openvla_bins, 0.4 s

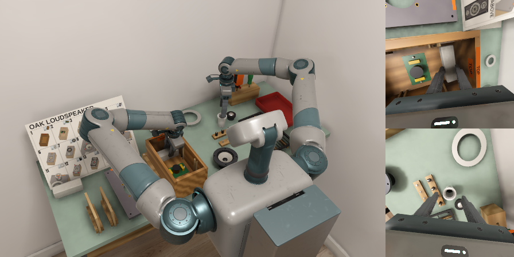R 155 -97 1709, -2 74 67, -1 -67 74, 75. L -112 102 1555, -18 52 84, -48 -79 39, 35. Base. Camera 1990, 2 -74 -68

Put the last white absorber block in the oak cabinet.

128 128 128 128 128 128 149 130 120 117 128 128 128 70 128 128 128
